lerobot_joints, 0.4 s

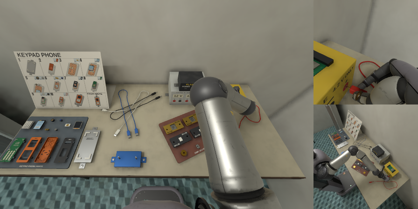R joints 104 -10 -51 95 148 -19 -36, 542 -457 40, 58 0 -81, 0 -100 0, 0, tips 13 30 104, 13 47 105, 6 38 53, -9 36 46. Torso joints 743. Base. Camera 125 -2 588, 61 0 -79, 0 -100 0
{"j1.pos": 103.8, "j2.pos": -10.0, "j3.pos": -51.4, "j4.pos": 95.2, "j5.pos": 147.7, "j6.pos": -19.0, "j7.pos": -36.1, "grip.pos": 0, "thumb_x.pos": 12.9, "thumb_y.pos": 30.5, "thumb_z.pos": 104.0, "index_x.pos": 13.4, "index_y.pos": 47.3, "index_z.pos": 105.4, "middle_x.pos": 5.5, "middle_y.pos": 37.8, "middle_z.pos": 53.1, "ring_x.pos": -8.5, "ring_y.pos": 35.8, "ring_z.pos": 46.5, "t1.pos": 742.7, "forward.pos": 0.0, "left.pos": 0.0, "turn_left.pos": 0.0}

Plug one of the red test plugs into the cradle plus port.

{"j1.pos": 103.8, "j2.pos": -9.7, "j3.pos": -50.8, "j4.pos": 93.6, "j5.pos": 147.1, "j6.pos": -17.7, "j7.pos": -35.6, "grip.pos": 0, "thumb_x.pos": 17.8, "thumb_y.pos": 61.1, "thumb_z.pos": 87.1, "index_x.pos": 20.5, "index_y.pos": 15.4, "index_z.pos": 85.4, "middle_x.pos": 5.5, "middle_y.pos": 37.8, "middle_z.pos": 52.9, "ring_x.pos": -8.5, "ring_y.pos": 35.8, "ring_z.pos": 46.4, "t1.pos": 742.7, "forward.pos": 0.0, "left.pos": 0.0, "turn_left.pos": 0.0}
